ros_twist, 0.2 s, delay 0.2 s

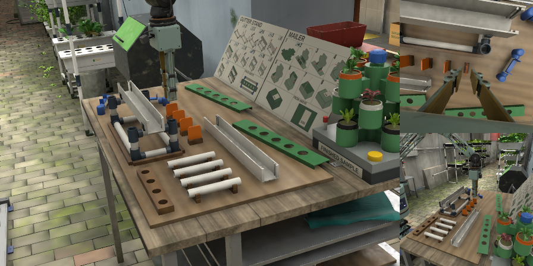R 895 245 112, 0 0 -100, 0 100 0, 29. Base. Camera 476 -1287 628, 29 87 -39, 93 -35 -7

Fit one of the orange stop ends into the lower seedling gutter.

twist: {linear: {x: 0.001, y: 0.000, z: -0.058}, angular: {x: 0.00, y: 0.00, z: 0.00}}
gripper: {position: 0.029}
cmd_vel: {linear: {x: 0.000, y: 0.000}, angular: {z: 0.00}}
